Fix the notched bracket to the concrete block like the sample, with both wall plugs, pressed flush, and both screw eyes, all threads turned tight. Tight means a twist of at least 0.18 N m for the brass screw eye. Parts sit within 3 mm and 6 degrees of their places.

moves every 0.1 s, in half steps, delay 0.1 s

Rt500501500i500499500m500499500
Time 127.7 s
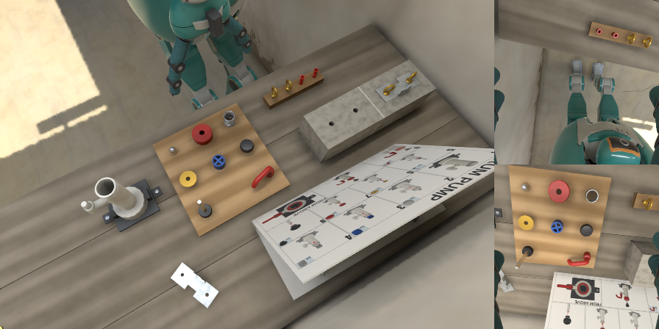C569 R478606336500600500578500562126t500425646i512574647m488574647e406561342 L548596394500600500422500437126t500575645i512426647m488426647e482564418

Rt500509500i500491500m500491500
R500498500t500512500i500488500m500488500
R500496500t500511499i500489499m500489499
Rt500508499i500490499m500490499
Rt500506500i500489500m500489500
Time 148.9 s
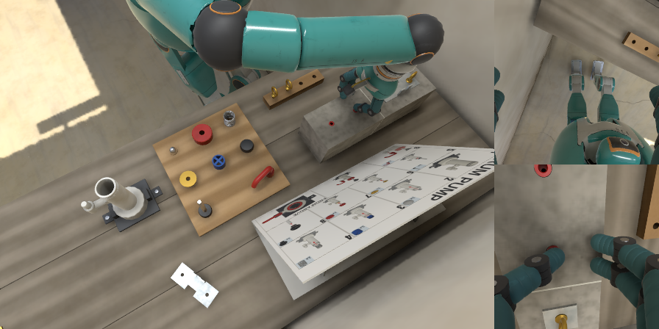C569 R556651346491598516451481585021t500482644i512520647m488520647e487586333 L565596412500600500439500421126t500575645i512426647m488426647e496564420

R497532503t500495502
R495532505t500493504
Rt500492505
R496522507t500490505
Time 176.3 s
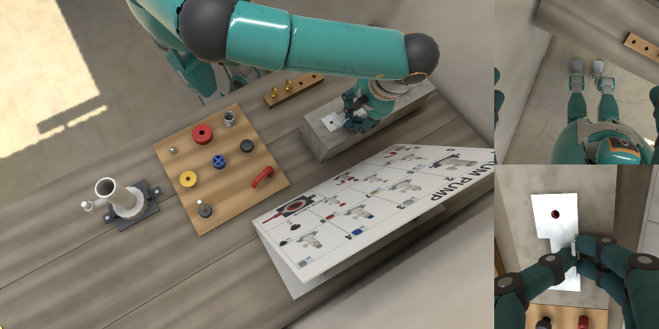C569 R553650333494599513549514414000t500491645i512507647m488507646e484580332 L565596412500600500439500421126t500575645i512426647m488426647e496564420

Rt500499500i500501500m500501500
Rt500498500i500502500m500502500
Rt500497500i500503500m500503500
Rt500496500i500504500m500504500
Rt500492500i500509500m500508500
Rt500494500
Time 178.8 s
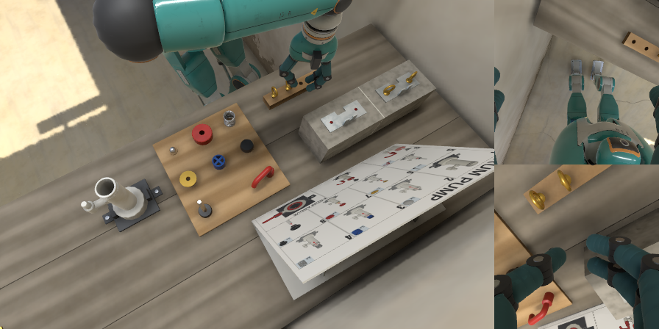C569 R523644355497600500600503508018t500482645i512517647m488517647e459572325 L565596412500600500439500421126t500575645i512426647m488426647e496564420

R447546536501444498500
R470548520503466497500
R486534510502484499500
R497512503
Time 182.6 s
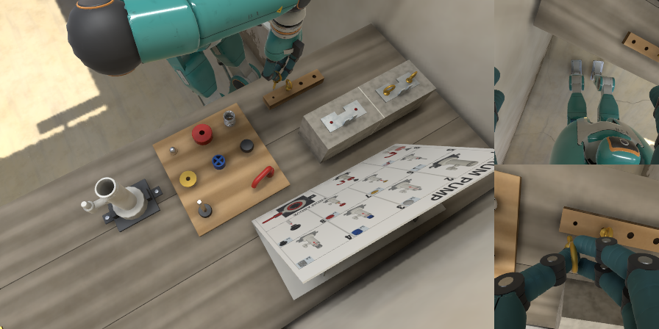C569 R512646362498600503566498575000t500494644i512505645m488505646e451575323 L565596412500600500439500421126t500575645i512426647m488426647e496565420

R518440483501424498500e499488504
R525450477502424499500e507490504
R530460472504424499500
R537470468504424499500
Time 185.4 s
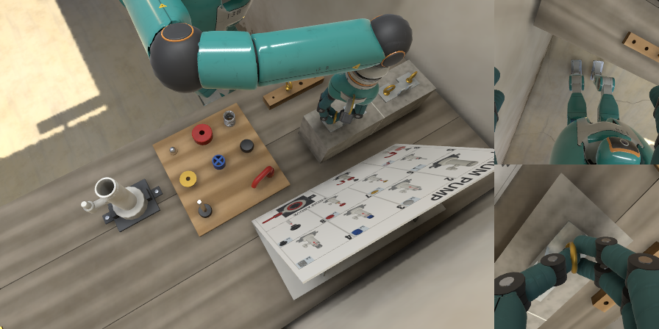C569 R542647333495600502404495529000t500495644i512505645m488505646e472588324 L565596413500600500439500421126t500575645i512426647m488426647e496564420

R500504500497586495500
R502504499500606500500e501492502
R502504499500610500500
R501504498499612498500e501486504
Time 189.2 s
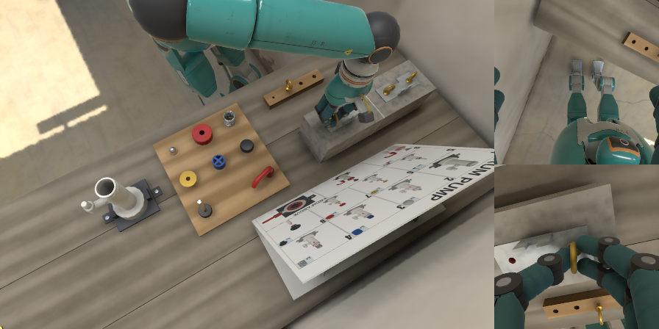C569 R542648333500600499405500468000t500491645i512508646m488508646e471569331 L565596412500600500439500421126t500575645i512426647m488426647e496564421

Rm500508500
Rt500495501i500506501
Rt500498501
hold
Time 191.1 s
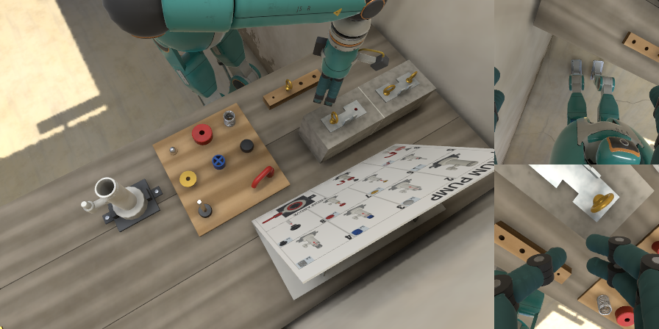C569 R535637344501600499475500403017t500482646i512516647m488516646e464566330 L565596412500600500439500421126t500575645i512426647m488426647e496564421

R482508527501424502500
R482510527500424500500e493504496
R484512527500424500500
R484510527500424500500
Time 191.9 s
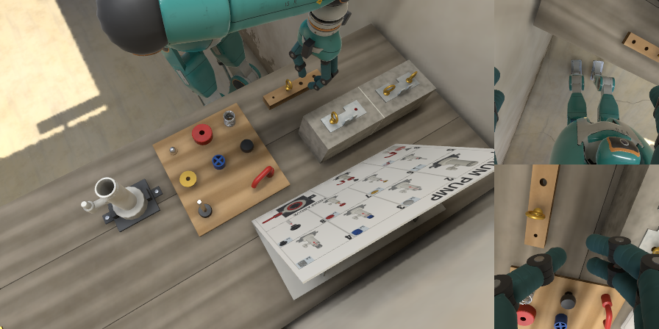C569 R528641356500600500577500437017t500482646i512516647m488516646e462570327 L565596412500600500439500421126t500575645i512426647m488426647e496564421

R484518527500424500500
R484520527500424500500e503510497
R482522527500424500500e503510497
R482526527501424502500e507514496
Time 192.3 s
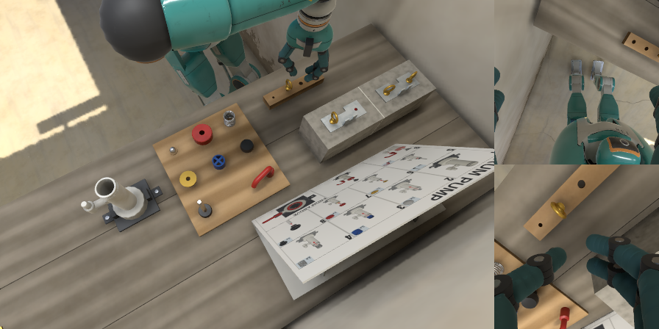C569 R525645362501600499599499489017t500482646i512516647m488516646e462572326 L565596412500600500439500421126t500575645i512426647m488426647e496564421

R484532527501426502500e509514496
R489540519500438500500e514520496
R493542512500454500500
R495528505500474500500
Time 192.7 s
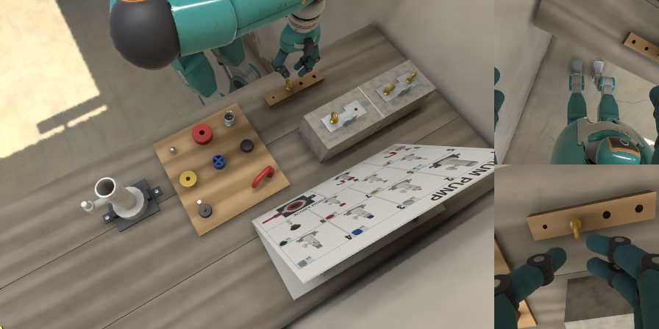C569 R522651367500600499592500540017t500482646i512516647m488516646e464576325 L565596412500600500439500421126t500575645i512426647m488426647e496564421

R499510502
hold
R500500500
R500502500
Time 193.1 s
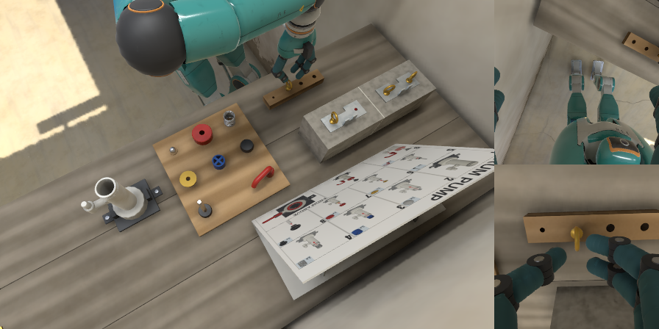C569 R521655368500600499586500551017t500482646i512516647m488516646e465578324 L565596412500600500439500421126t500575645i512426647m488426647e496564421

R500520500503504503500
R501540502505506505500
R500542500505504503500
R500532500
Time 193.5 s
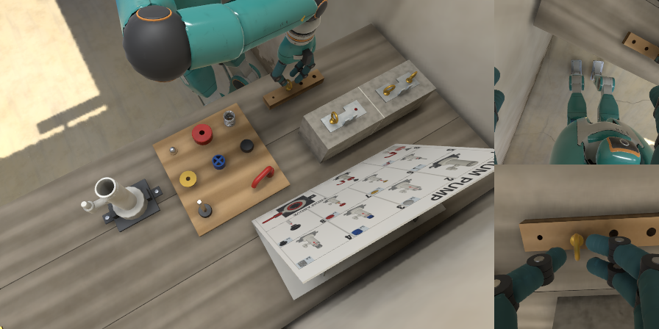C569 R521661368498600502588501548017t500482646i512516647m488516646e466581324 L565596412500600500439500421126t500575645i512426647m488426647e496564421

R500516500
R500506500
hold
hold
Rt500504500i500496500m500497501
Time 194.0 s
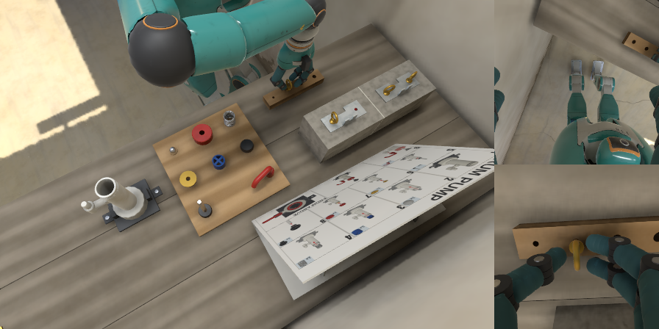C569 R521664368498600502588500548017t500482646i512516647m488516646e467583323 L565596412500600500439500421126t500575645i512426647m488426647e496564421

Rt500505500i500495500m500496500
Rt500505500i500495500m500495500
Rt500505500i500494500m500495500
Rt500505500i500495500m500495500
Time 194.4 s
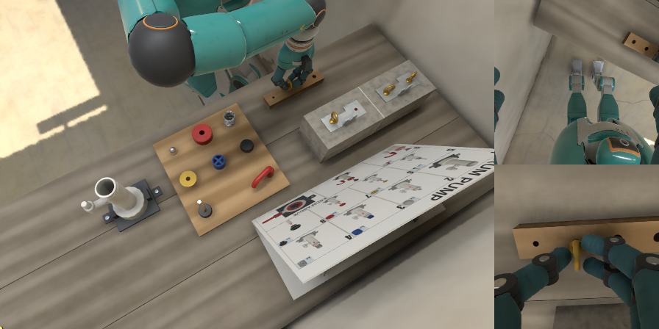C569 R521664368498600502588500548008t500487646i512512647m488512647e467583323 L565596412500600500439500421126t500575645i512426647m488426647e496564421

Rt500505500i500494500m500495500
Rt500505500i500495500m500495500
Rt500501499i500498499m500499499
Rt500508496i500493497m500494497
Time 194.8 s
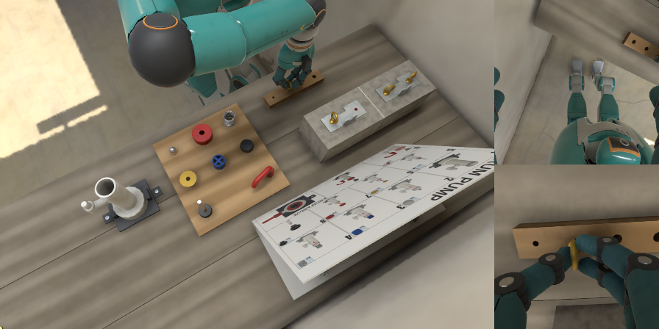C569 R521664368498600502588500548000t500492646i512507648m488508647e467583323 L565596412500600500439500421126t500575645i512426647m488426647e496564421

Rt500516491i500488493m500488494
Rt500520489i500484492m500485493
R498498501m500485493
R498488501i500484492m500485493
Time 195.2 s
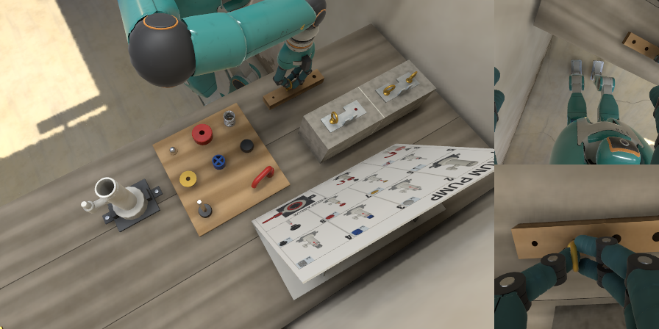C569 R521664368499600502588500548000t500495644i512506646m488507646e467583323 L565596412500600500439500421126t500575645i512426647m488426647e496564421

R498478499
R498472499
R498466499501496502500
R499448498501476502500
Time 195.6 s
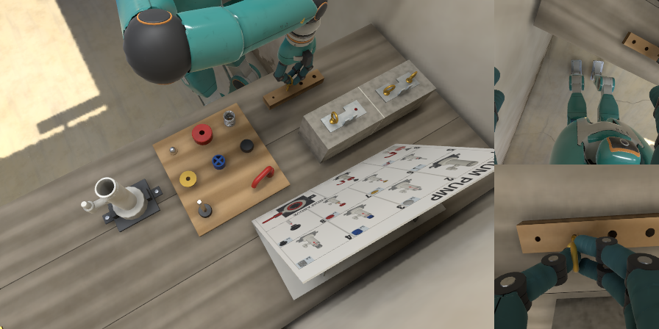C569 R521659368499600503587500548000t500495644i512506646m488507646e466581323 L565596412500600500439500421126t500575645i512426647m488426647e496564421

R503430497500452500500e486468508
R509424494499436498500
R513426493501426498500
R517436487503424497500
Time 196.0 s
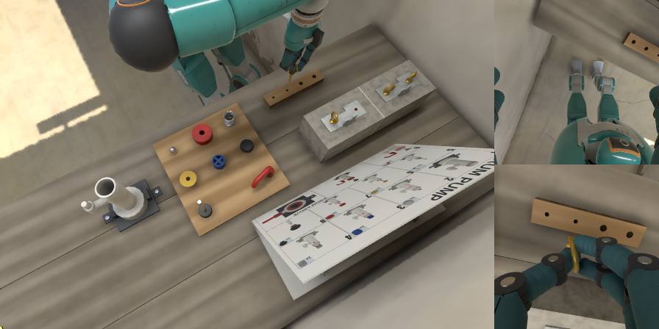C569 R523643367498600503558499581000t500495644i512506646m488506646e463575325 L565596412500600500439500421126t500575645i512426647m488426647e496564421

R522442482503424497500
R531452477501422498500e512496505
R537462476502422499500e520498507
R542472471502422499500e529506507
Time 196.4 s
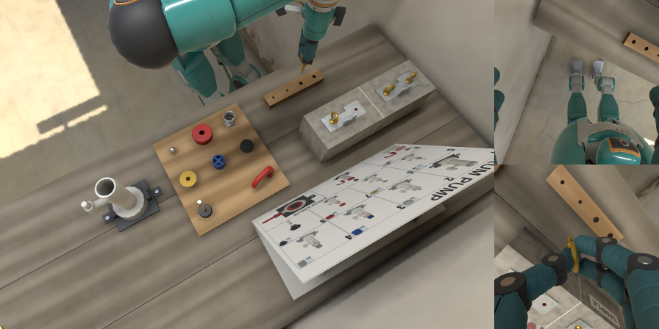C569 R528633363499600504512496599000t500495644i512506646m488506646e463575325 L565596412500600500439500421126t500575645i512426647m488426647e496564421

R547484467504422499500e530514505
R549496465504422499500e536518505
R549504465502422499500e540522510
R551510464502422499500e542524510
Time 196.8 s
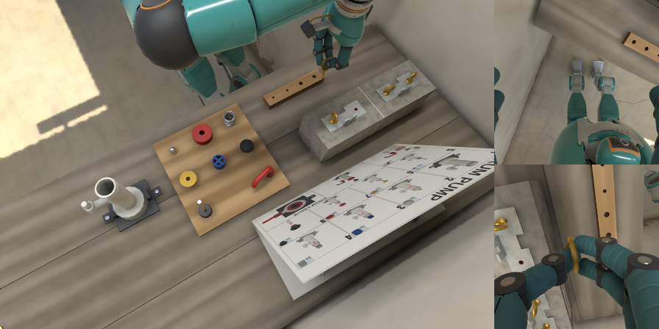C569 R538630356496600505456493590000t500495644i512506646m488506646e470577327 L565596412500600500439500421126t500575645i512426647m488426647e496564421

R553516464502422499500e545524513
R556524461502422501500e550526518
R558520460502424501500
R556522461501434502500
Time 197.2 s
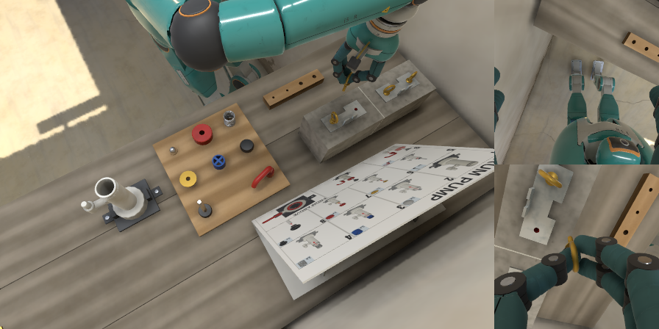C569 R549633347492600505414491551000t500495644i512506646m488506646e480582330 L565596412500600500439500421126t500575645i512426647m488426647e496564421

R547516467500448500500
R528508480500470500500
hold
hold
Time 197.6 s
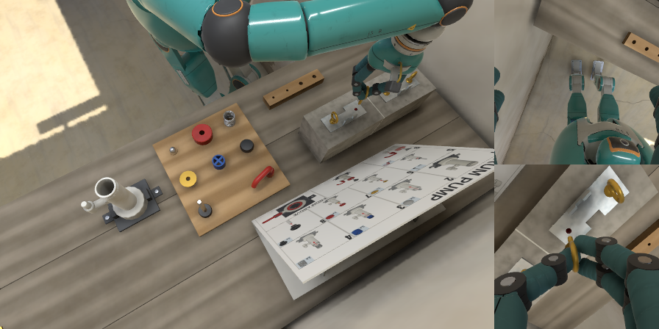C569 R557636342489599503403489522000t500495644i512506646m488506646e490587335 L565596412500600500439500421126t500575645i512426647m488426647e496564421

R500500500499500498500
R502502499
R502512499498500501500
R500520500499502502500
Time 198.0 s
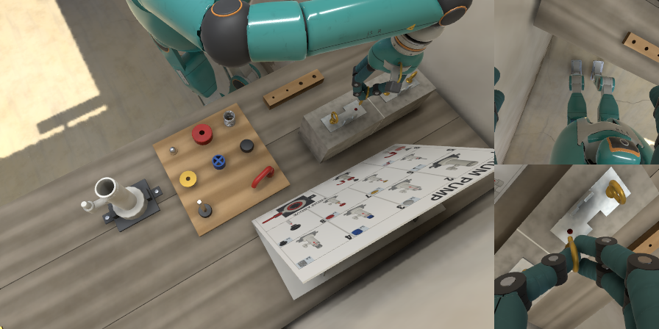C569 R557636342490599502403490522000t500495644i512506646m488506646e490587335 L565596412500600500439500421126t500575645i512426647m488426647e496564421

R500526500
R500526500
R500528500
R500528500
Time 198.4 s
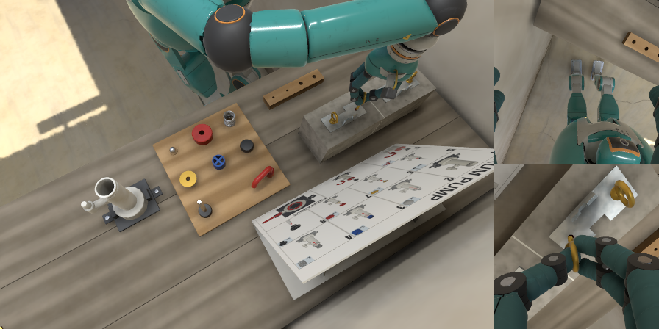C569 R557643341489599502403489522000t500495644i512506646m488506646e491590334 L565596412500600500439500421126t500575645i512426647m488426647e496564421

R502526499
R502526499499500498500
R500516500496500486500e475498482
R498504499496508476500t500515492
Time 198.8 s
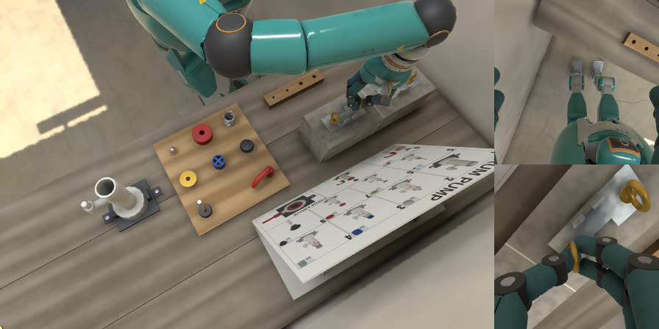C569 R558647342490600501403490522000t500496644i512506646m488506646e490592334 L565596412500600500439500421126t500575645i512426647m488426647e496564421

R499504498495546483500
R502504499498586492500
R504504499499606498500e494492500
R503504497501612498500
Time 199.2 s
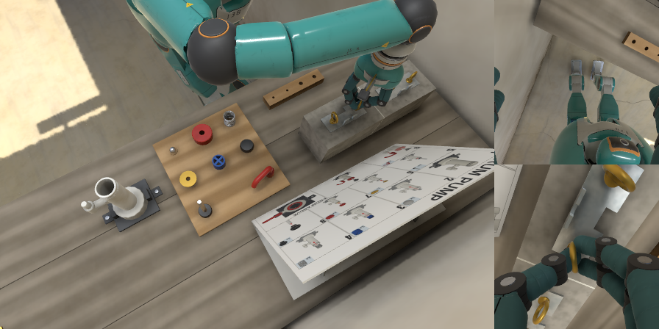C569 R557647342500600500420501560000t500495644i512505645m488507646e485591330 L565596412500600500439500421126t500575645i512426647m488426647e496564421

R503502497501612498500
R503502497500612500500e501488504
R503502497500612500500
R503502497500612500500
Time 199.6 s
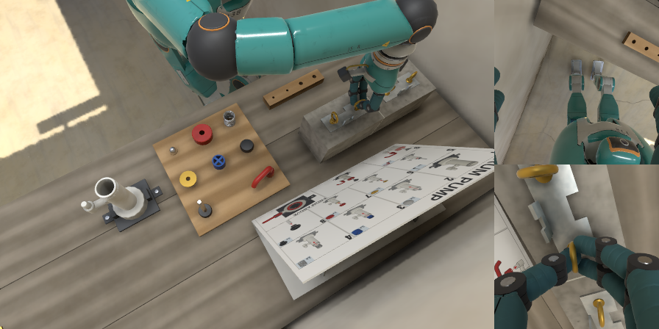C569 R558647342500600500489500599000t500495644i512505645m488507646e485589330 L565596412500600500439500421126t500575645i512426647m488426647e496564421

R503502495500612500500e501488504
R503502495500612500500m500484493
R501502496500612500500
R501502496500612500500e499490502
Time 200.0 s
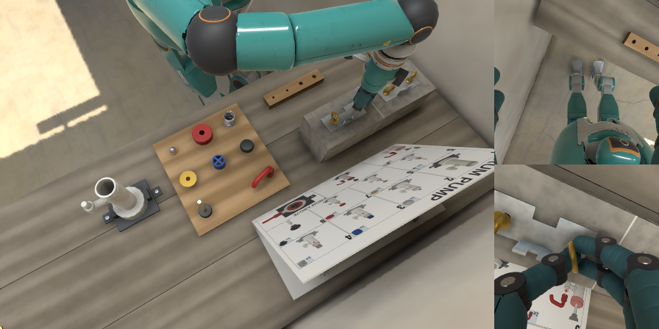C569 R558647342501600500565499576000t500495644i512505645m488507646e485587331 L565596413500600500439500421126t500575645i512426647m488426647e496564421

R501502496500612500500
R501502496501612502500e502486506
R501502496501610502500
R499502496501610502500
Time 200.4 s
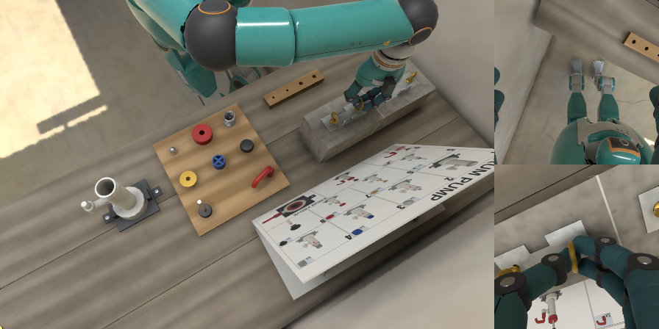C569 R558647342501600500600499504000t500495644i512505645m488506646e485585331 L565596412500600500439500421126t500575645i512426647m488426647e496564421

R499502496500612500500e499486504
R499502498501610502500
R499502498502610501500
R499502498502610501500e502488506
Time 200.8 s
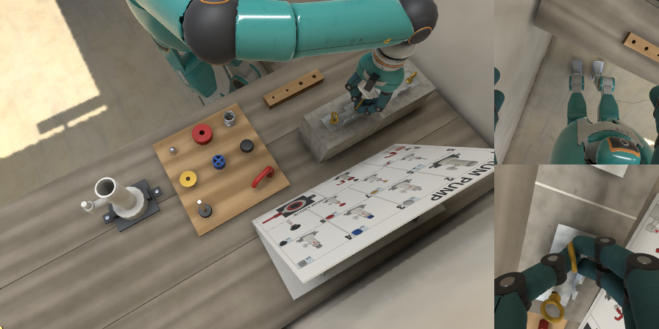C569 R558648341501600499571499430000t500494644i512504645m488506646e485582332 L565596412500600500439500421126t500575645i512426647m488426647e496564421

R500502500502610499500
R500502500502610499500
R500502500502610499500e502484508
R500502500502610501500
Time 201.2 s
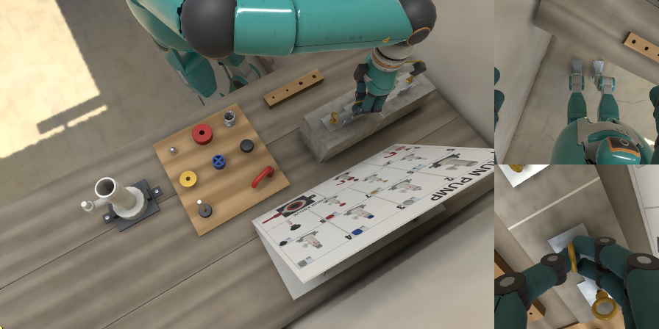C569 R558648341501600499497499400000t500494644i512504645m488506646e484580333 L565596412500600500439500421126t500575645i512426647m488426647e496564421

R501502502502610499500t500517491i500487494m500485492
R502502501504610499500e504484509
R502500501504610499500
R502500501501604498500
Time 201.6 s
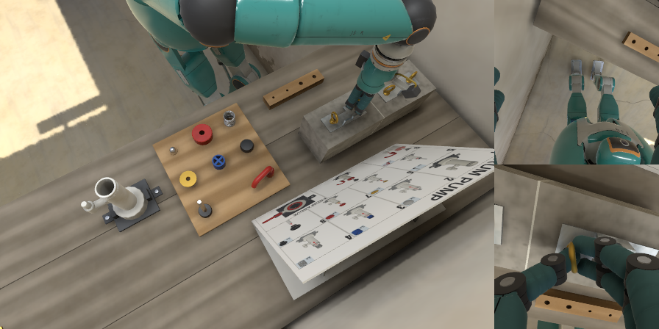C569 R557648341500600499426500433000t500495644i512505646m488506646e485576335 L565596412500600500439500421126t500575645i512426647m488426647e496564421

R504500501501566498500
R504500499
hold
hold
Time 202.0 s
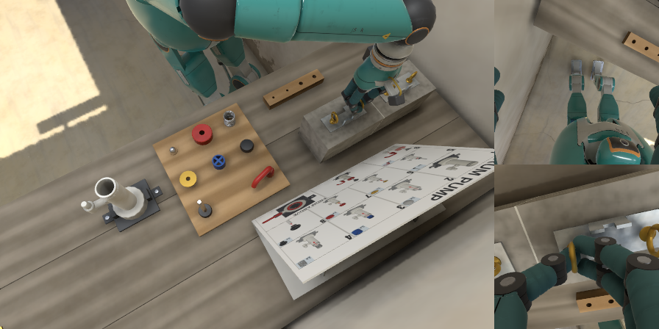C569 R557648341500600500406500467000t500495644i512505646m488506646e485574336 L565596412500600500439500421126t500575645i512426647m488426647e496564421

R504496499t500508496i500493497m500492496
R504492499499498498500t500499500i500499500m500499500
R504486499499488498500t500499500i500501500m500501500
R504480499499476498500t500498500i500502500m500502500
R502476499502468499500t500498499i500503499m500503499
R500480500500460500500t500494499i500507499m500508500e498496501
